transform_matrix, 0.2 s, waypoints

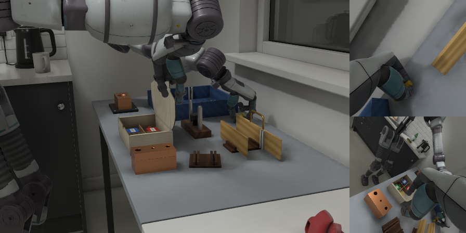R 668 -353 212, 4 21 -98, -66 74 14, 22, tips 21 28 153, 22 87 155, 8 54 93. L 897 65 22, -1 25 -97, -99 -11 -2, 9, tips 22 -37 153, 23 -78 155, 9 -54 93. Base. Camera 747 -1377 440, -7 96 -27, 100 6 -3
right matrix: -0.754 -0.657 0.035 0.668 -0.637 0.742 0.210 -0.353 -0.164 0.136 -0.977 0.212; gripper: 0.022; thumb: 0.021 0.028 0.153; index: 0.022 0.087 0.155; middle: 0.008 0.054 0.093
left matrix: 0.108 -0.994 -0.010 0.897 -0.961 -0.107 0.254 0.065 -0.253 -0.017 -0.967 0.022; gripper: 0.009; thumb: 0.022 -0.037 0.153; index: 0.023 -0.078 0.155; middle: 0.009 -0.054 0.093
base: 0.000 0.000 0.000

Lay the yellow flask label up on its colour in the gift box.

right matrix: -0.756 -0.653 0.037 0.668 -0.633 0.744 0.215 -0.352 -0.168 0.139 -0.976 0.212; thumb: 0.021 0.029 0.153
left matrix: 0.108 -0.994 -0.008 0.897 -0.959 -0.107 0.262 0.066 -0.261 -0.020 -0.965 0.022; gripper: 0.004; thumb: 0.022 -0.040 0.153; index: 0.024 -0.074 0.155
base: 0.000 0.001 -0.001
